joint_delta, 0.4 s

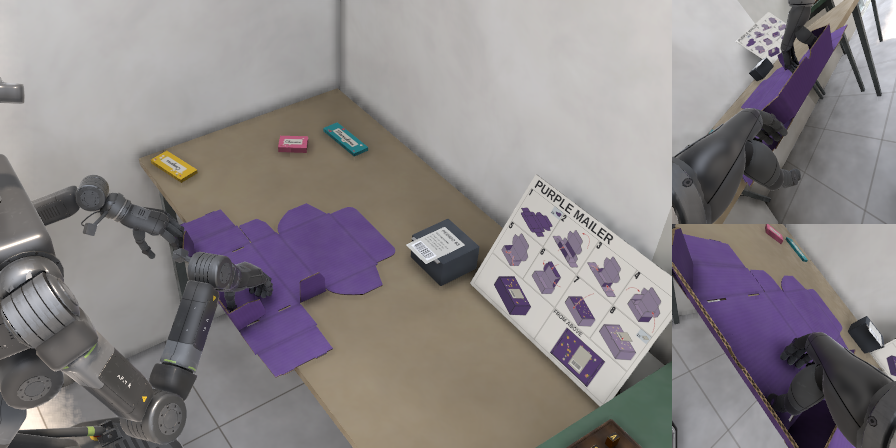R joints 21 14 -33 110 15 -80 14, 446 -60 797, 1 0 -100, 91 42 1, 58, tips 15 10 124, 21 83 126, 4 83 125, -12 84 122, -28 85 109. L joints -12 29 -3 126 47 -57 -23, 357 185 794, 21 -17 -96, -74 61 -27, 57, tips 15 -11 124, 21 -83 125, 4 -83 126, -12 -83 122, -27 -86 109. Torso joints 290. Base. Camera -50 -1238 2166, 40 63 -67, 84 -54 0

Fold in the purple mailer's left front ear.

R497501498495502503498498t501501500i500499499m500500500r500500500 L720557406393656348403501t500500500i500500500m501499499r500500500 B500500500
